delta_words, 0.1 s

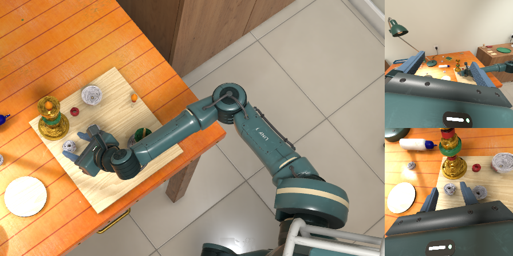R -122 1630 545, -64 64 42, 55 0 84, 53. L 1 1193 132, -51 7 86, 83 29 47, 110. Base. Camera 1687, 11 93 35, 99 -12 0

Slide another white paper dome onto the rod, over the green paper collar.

R left 1 down 4 tipaway 0 L right 0 B500500500
